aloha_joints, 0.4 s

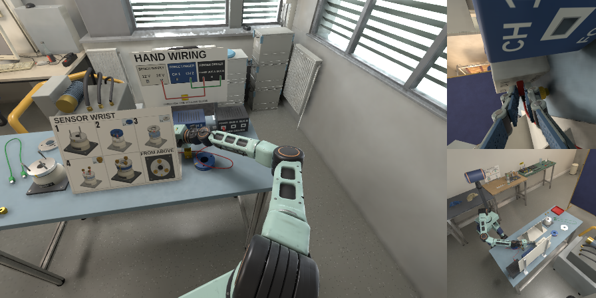R joints 49 105 81 80 143 -14 11, 772 115 51, 66 70 -28, -8 -31 -95, 13. Torso joints 378. Base. Camera -4 103 667, 65 -28 -70, -40 -92 0
[0.856, 1.826, 1.414, 1.394, 2.501, -0.247, 0.200, 0.09, 0.378, 0.000, 0.000, 0.000]

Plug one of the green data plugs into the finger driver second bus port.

[0.865, 1.823, 1.414, 1.404, 2.501, -0.253, 0.201, 0.19, 0.378, 0.000, 0.000, 0.000]
